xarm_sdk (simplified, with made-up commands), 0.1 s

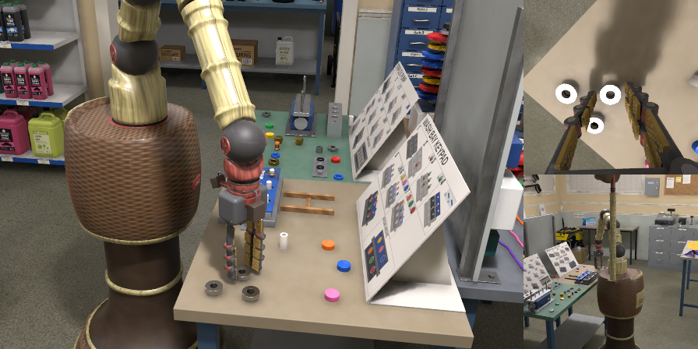R 477 -439 854, -1 1 -100, 50 87 0, 47. Base. Camera 736 -1305 1498, -22 87 -43, 97 26 2
arm.set_servo_cartesian([477.2, -438.6, 854.0, 179.8, -0.6, 150.1])
arm.set_gripper_position(303)
base.move(0.0, 0.0, 0.0)

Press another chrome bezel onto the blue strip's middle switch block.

arm.set_servo_cartesian([477.2, -437.8, 852.2, 180.1, -0.2, 150.1])
arm.set_gripper_position(46)
